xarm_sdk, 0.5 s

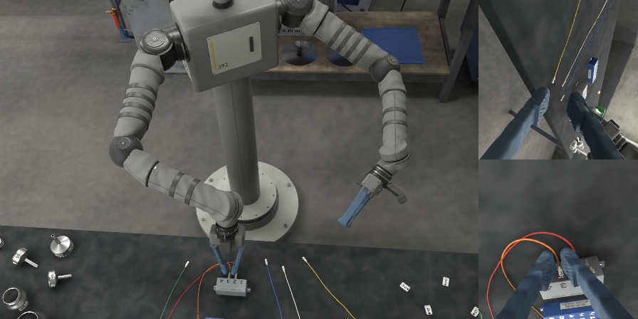R 673 -262 34, 30 -15 -94, 46 89 0, 8. L 691 117 92, 34 -80 -50, 26 -43 86, 24. Camera 1297 -350 1442, -57 15 -81, 35 93 -8
right.set_servo_cartesian([672.5, -262.2, 34.2, 179.9, 19.6, 152.6])
right.set_gripper_position(55)
left.set_servo_cartesian([691.4, 116.7, 92.2, 120.1, 3.8, 25.1])
left.set_gripper_position(165)

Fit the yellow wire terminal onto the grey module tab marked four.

right.set_servo_cartesian([676.4, -214.1, 64.8, 180.0, 15.0, 130.1])
right.set_gripper_position(75)
